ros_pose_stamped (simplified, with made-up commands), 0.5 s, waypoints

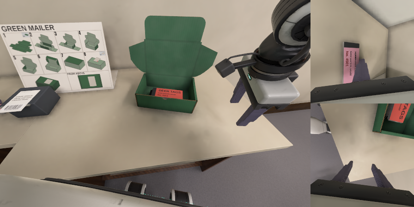R 396 -225 97, 17 -26 -95, 98 0 17, 74. L 358 781 18, 57 36 -74, 63 38 67, 0. Base. Camera 148 12 363, 66 10 -74, 15 -99 0
right_pose: {position: {x: 0.3958, y: -0.2255, z: 0.0971}, orientation: {x: 0.707, y: 0.689, z: -0.031, w: 0.153}}
right_gripper: {position: 0.0738}
left_pose: {position: {x: 0.3582, y: 0.7811, z: 0.0183}, orientation: {x: 0.455, y: 0.814, z: 0.316, w: 0.174}}
left_gripper: {position: 0.0000}
base: {forward: 0.0000, left: 0.0000, turn_left: 0.000}

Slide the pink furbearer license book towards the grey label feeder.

right_pose: {position: {x: 0.3959, y: -0.2256, z: 0.0982}, orientation: {x: 0.707, y: 0.689, z: -0.031, w: 0.154}}
left_pose: {position: {x: 0.3429, y: 0.7767, z: 0.0188}, orientation: {x: 0.458, y: 0.818, z: 0.305, w: 0.167}}
